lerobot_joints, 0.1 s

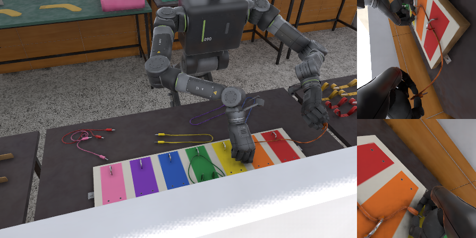R joints 85 22 -78 69 46 -67 44, 690 -124 19, 1 -11 -99, 100 9 0, 1, tips 18 34 106, 19 56 108, 7 43 70, -10 41 62, -21 40 57. L joints 68 35 -56 92 27 -48 -30, 706 172 108, 79 36 -50, -42 91 0, 1, tips 18 -34 107, 19 -55 108, 7 -45 63, -10 -43 55, -22 -42 50. Torso joints 192. Base. Camera 1252 -490 748, -74 19 -65, 26 96 -1
{"right_j1.pos": 84.8, "right_j2.pos": 22.1, "right_j3.pos": -78.2, "right_j4.pos": 68.9, "right_j5.pos": 46.0, "right_j6.pos": -67.2, "right_j7.pos": 44.1, "right_grip.pos": 1, "right_thumb_x.pos": 17.5, "right_thumb_y.pos": 34.0, "right_thumb_z.pos": 106.2, "right_index_x.pos": 18.5, "right_index_y.pos": 56.3, "right_index_z.pos": 107.7, "right_middle_x.pos": 6.6, "right_middle_y.pos": 43.3, "right_middle_z.pos": 70.4, "right_ring_x.pos": -9.6, "right_ring_y.pos": 40.5, "right_ring_z.pos": 62.5, "right_little_x.pos": -21.4, "right_little_y.pos": 39.9, "right_little_z.pos": 56.8, "left_j1.pos": 68.0, "left_j2.pos": 35.5, "left_j3.pos": -56.3, "left_j4.pos": 92.3, "left_j5.pos": 27.0, "left_j6.pos": -47.9, "left_j7.pos": -30.2, "left_grip.pos": 1, "left_thumb_x.pos": 17.9, "left_thumb_y.pos": -34.1, "left_thumb_z.pos": 106.8, "left_index_x.pos": 18.6, "left_index_y.pos": -55.1, "left_index_z.pos": 108.1, "left_middle_x.pos": 6.8, "left_middle_y.pos": -44.6, "left_middle_z.pos": 62.9, "left_ring_x.pos": -9.7, "left_ring_y.pos": -43.5, "left_ring_z.pos": 55.3, "left_little_x.pos": -21.9, "left_little_y.pos": -41.9, "left_little_z.pos": 50.4, "t1.pos": 191.7, "forward.pos": 0.0, "left.pos": 0.0, "turn_left.pos": 0.0}

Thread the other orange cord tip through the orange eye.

{"right_j1.pos": 84.8, "right_j2.pos": 22.1, "right_j3.pos": -78.2, "right_j4.pos": 68.9, "right_j5.pos": 46.0, "right_j6.pos": -67.2, "right_j7.pos": 44.1, "right_grip.pos": 3, "right_thumb_x.pos": 17.5, "right_thumb_y.pos": 32.0, "right_thumb_z.pos": 106.2, "right_index_x.pos": 18.5, "right_index_y.pos": 58.3, "right_index_z.pos": 107.7, "right_middle_x.pos": 6.6, "right_middle_y.pos": 43.3, "right_middle_z.pos": 70.3, "right_ring_x.pos": -9.7, "right_ring_y.pos": 40.6, "right_ring_z.pos": 63.0, "right_little_x.pos": -21.0, "right_little_y.pos": 39.5, "right_little_z.pos": 57.2, "left_j1.pos": 68.0, "left_j2.pos": 35.5, "left_j3.pos": -56.3, "left_j4.pos": 92.3, "left_j5.pos": 27.0, "left_j6.pos": -47.9, "left_j7.pos": -30.2, "left_grip.pos": 1, "left_thumb_x.pos": 18.3, "left_thumb_y.pos": -40.1, "left_thumb_z.pos": 103.8, "left_index_x.pos": 19.6, "left_index_y.pos": -48.7, "left_index_z.pos": 104.0, "left_middle_x.pos": 6.8, "left_middle_y.pos": -44.6, "left_middle_z.pos": 62.8, "left_ring_x.pos": -9.8, "left_ring_y.pos": -43.7, "left_ring_z.pos": 55.2, "left_little_x.pos": -21.5, "left_little_y.pos": -41.9, "left_little_z.pos": 50.4, "t1.pos": 191.7, "forward.pos": 0.0, "left.pos": 0.1, "turn_left.pos": 0.0}
